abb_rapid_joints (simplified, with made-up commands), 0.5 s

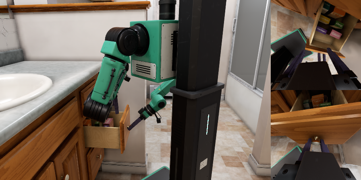R joints 36 46 -93 87 -149 2 -145, 345 -28 69, 39 63 -67, 69 -69 -24, 31. L joints 2 27 -42 135 23 -107 124, 327 82 233, 8 -13 -99, 93 -35 12, 80. Torso joints 613. Camera -511 600 638, 75 -59 -30, -62 -78 -2
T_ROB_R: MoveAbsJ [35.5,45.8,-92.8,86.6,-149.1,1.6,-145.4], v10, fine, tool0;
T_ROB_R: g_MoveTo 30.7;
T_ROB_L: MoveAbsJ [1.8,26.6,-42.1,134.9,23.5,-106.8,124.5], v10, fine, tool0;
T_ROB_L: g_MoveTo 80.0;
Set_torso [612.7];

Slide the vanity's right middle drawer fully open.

T_ROB_R: MoveAbsJ [18.6,63.2,-84.8,95.2,-151.7,-8.9,-152.2], v300, fine, tool0;
T_ROB_R: g_MoveTo 20.3;
T_ROB_L: MoveAbsJ [9.5,17.1,-47.2,120.7,17.6,-107.8,133.2], v150, fine, tool0;
